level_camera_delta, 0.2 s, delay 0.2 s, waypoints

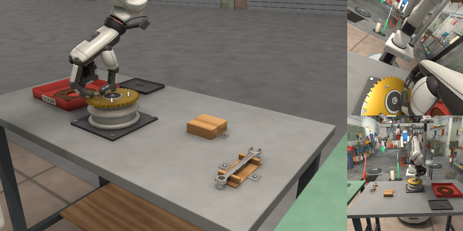R -224 327 915, 0 100 0, -86 0 -50, 4, tips 24 48 154, 26 83 157, 9 64 89, -14 61 79, -31 60 72. Base. Camera 409, -1 39 92, 100 1 0

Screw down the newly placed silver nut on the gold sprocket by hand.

R498500498501426500504t500498500i499504500m500499511r500497511l501496509 B500500500
